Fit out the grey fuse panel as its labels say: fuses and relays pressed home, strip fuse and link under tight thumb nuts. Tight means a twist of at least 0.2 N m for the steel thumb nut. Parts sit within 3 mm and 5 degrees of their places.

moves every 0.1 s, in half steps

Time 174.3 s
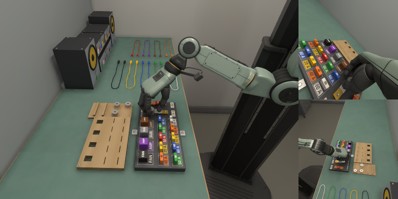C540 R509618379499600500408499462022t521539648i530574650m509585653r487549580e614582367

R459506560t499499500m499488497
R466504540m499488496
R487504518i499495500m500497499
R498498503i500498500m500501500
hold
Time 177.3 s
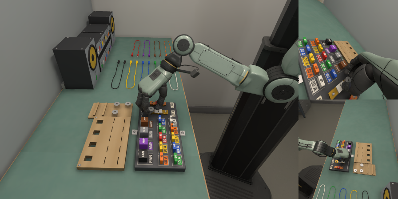C540 R507618379500600500411500455025t520534648i531578650m508578650r487549580e609581370

R493502512498464499500t499499500m500501500
R500504504498478499500t497500500
R503502499t498501500i500498500m500498500
R504502497t499504500i500495500m500495500
R500502500500500500500
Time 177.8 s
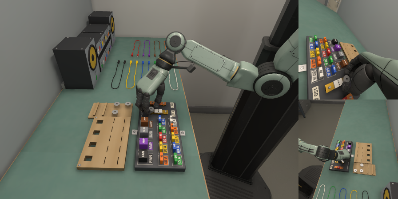C540 R506619381500600500422500437024t520535649i531577650m508577650r487549580e604579372

Rt499504500i500495500m500495500
Rt499499500i500495500m500501500
Rt501514496i499493498m500494497r500500498
Rt503529489i497486494m499486493r500500496
Rt504535486i497484493m499483492
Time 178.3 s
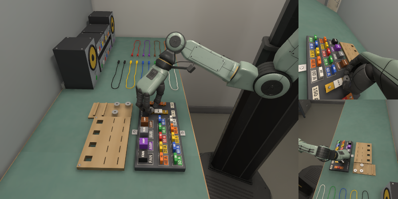C540 R506619381500600500422500437016t520538648i531573650m508574649r487549578e604579372

R500500500500504500500t502527490i498487495m499487495r500500496
R500500500500522500500t503530488i498485494m500486494r500500497
R500500500500542500500t504533486i497484494m499484493r500500497
R500500500500552500500t506537483i496482493m499482491r500501497
R499502502502554501500m499481491r500501497
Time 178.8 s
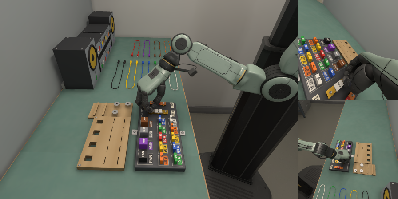C540 R506618381500600500409500459004t518547645i531568648m507573649r487549572e610581369

R499508502500552500500t506528487i497487495m500483492r500501497
R498508503500552500500t507528486m500483491r500501497
R500508504501554498500
R502508505503554499500
R502508505503554499500i497489495r500501499
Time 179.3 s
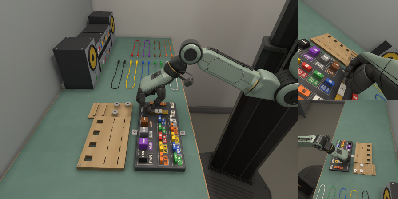C540 R506618380500600499400500502003t514548645i530566648m508573649r487550569e617582365

R502508505501554498500
R502506505501556498500
R503506506501556498500
R503506506501556498500
R505506507501552498500
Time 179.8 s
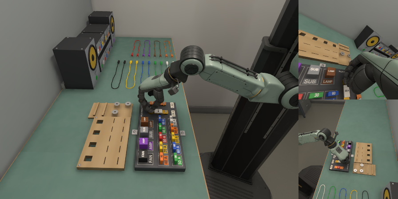C540 R505619380499600499416500554001t509548644i530563647m509574649r487551568e617582363

R507506508501532498500
R507506508501514498500
hold
hold
R508506509500524496500
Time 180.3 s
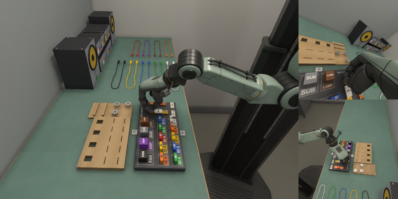C540 R505619380498600500424499565000t507549644i530562646m509574648r487551568e615582363

R508506509500546496500
R508506509499556497500
R511506509499554497500
R511504509500534496500
R512504507500514496500
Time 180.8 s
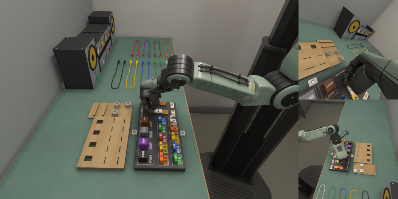C540 R504619380499600500454500589000t504550643i529560645m509575648r487551568e607580361

hold
hold
Rt518522491i499498498m498483494
R514504508t515508499i500506502m498492498r500498505
Rt511490504i502516504m499501501r500499506
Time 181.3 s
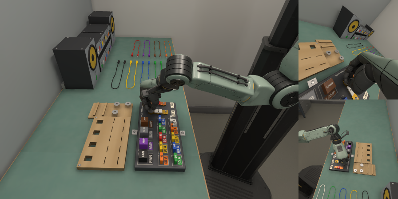C540 R504619380499600500454500589000t506549644i529561646m509575648r487550570e606580361

Rt510484505i502519505m499505502r500497509
Rt512482505i501519504r500499508
Rt509482504i500508501
R501508494t508481504i500502500
R500510491t506482504i500499500
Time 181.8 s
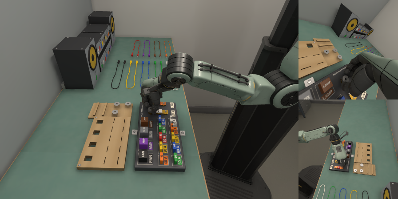C540 R506619381500600500456500590032t523529649i531581650m508579650r487549580e607580361

R500496496t501494501i500498500
R500474500t497505500
R490462510500488500500t496506499i500501500m500501500
R468464521500468500500
R455474527500452500500t498502499m500501500
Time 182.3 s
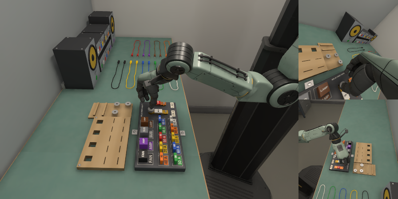C540 R501612383500600500442500581030t520531649i531580650m508580650r487549580e605580362

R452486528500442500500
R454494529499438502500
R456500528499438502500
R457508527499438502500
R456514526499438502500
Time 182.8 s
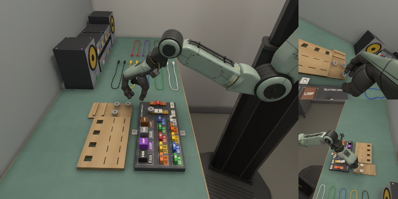C540 R489612391501600500407501536030t519532649i531581650m508581650r487549580e600579367

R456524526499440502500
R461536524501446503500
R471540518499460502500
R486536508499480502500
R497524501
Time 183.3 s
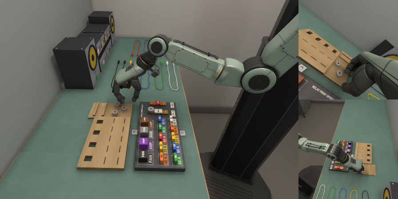C540 R481621395501600500400501501030t519532649i531581650m508581650r487549580e592575374

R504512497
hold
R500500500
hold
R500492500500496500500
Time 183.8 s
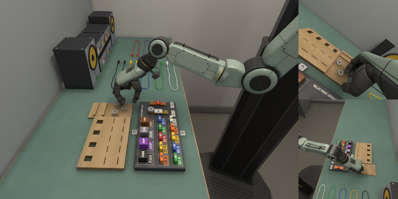C540 R481622395500600500400500502030t519532649i531581650m508581650r487549580e593576374

R500474500500488500500
R495468493500472500500
R490474481500454500500
R485492473498442499500
R483512472498438499500
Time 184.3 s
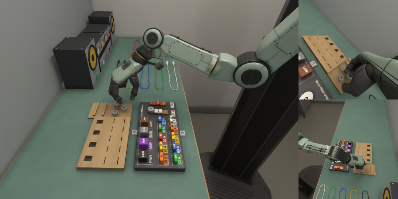C540 R479616391500600500407500464030t519532649i531581650m508581650r487549580e586573377

R488524480500450500500
R494528490500470500500
R500520496498484499500
R503510499
hold
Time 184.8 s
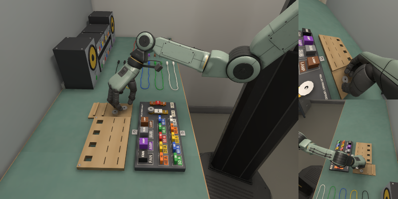C540 R478622389501600500417500445030t519532649i531581650m508581650r487549580e580569380

hold
hold
R498508499
R498518499
R500520500
R500518500
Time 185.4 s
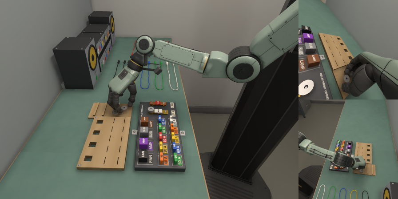C540 R478625389501600500417500445030t519532649i531581650m508580650r487549580e580569380

R500510500
hold
Rm500502500
Rt500501500i500498500m500499500
Rt500505500i500494500m500496500
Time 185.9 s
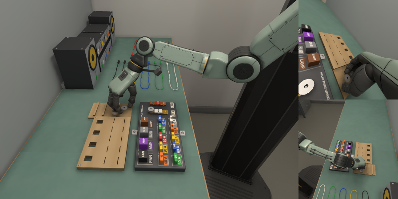C540 R478626389501600500417500445028t519532649i531580650m508580650r487549580e580569380

hold
R500500500t500504500i500494500m500495500
Rt500504500i500494500m500495500
Rt500499500i500496500m501500500
Rt500505499i499498499m500499499r500500499
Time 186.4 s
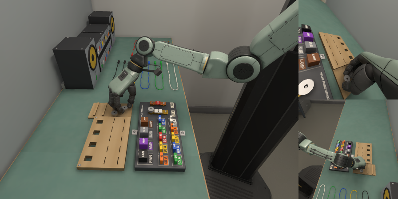C540 R478626389501600500417500445020t519535649i531573651m509575650r487549580e580569380

Rt501510497i499497498m500497498r500500496
R502498501t501512497i499496498m499496498
R503480502t501509498i499496499r500500496
R510460503i499495499r500500497
R536446506499496502500m500496499r500500497
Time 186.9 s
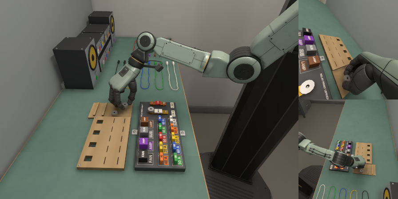C540 R479620389500600500417500445018t519537648i531574650m508575649r487549574e581570380

R567442512500492500500t501509498i499494498r500501497
R590456516500490500500t501511497m500495499r500501497
R600478518500490500500t501512497i499493498m500494498r500501497
R594500516499490497500r500501497
R575512513499492497500r500501497
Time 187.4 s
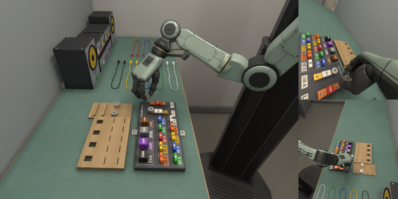C540 R503613394499600500422499438017t519537648i531573650m508574650r487550569e596576378

R546524508r500501498
R521528503
R507518499
hold
R500500500
hold
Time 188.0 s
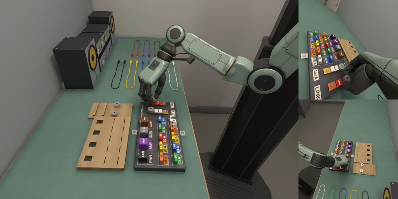C540 R508617394500600500422500437017t519537649i531573650m508574650r487551568e601578377

R500500500
R498504499
R497508498
R498508499
R500508500500504500500
R500506500500528500500
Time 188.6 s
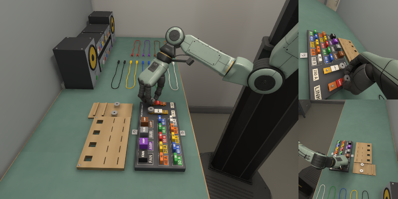C540 R507619394500600500422500438017t520537649i531573650m508574649r487551568e602578377

R500504500500552500500
R500504500500564500500
R500504500500568500500
R500504500500570500500t507512497m500496498
R501504498500568500500
